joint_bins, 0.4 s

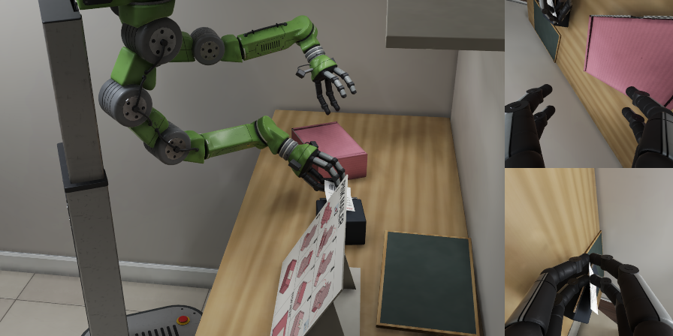R joints -17 -31 54 62 -44 -76 105, 539 -273 953, 62 -67 -41, 28 -30 91, 0, tips 18 -5 147, 18 7 147, -18 7 146, -18 -6 146. L joints -1 18 54 27 73 -99 -47, 668 17 1058, 23 -68 -70, -9 70 -71, 110, tips 18 63 147, 18 -63 147, -18 -62 146, -18 62 146. Torso joints 816. Base. Camera -163 -1822 1931, 25 84 -48, 95 -30 -3

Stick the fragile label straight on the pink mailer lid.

115 132 138 132 142 104 125 0 128 128 128 128 128 128 128 128 128 128 128 128 128 129 127 128 128 128 128 221 128 128 128 128 128 128 128 128 128 128 128 128 128 128 128 128
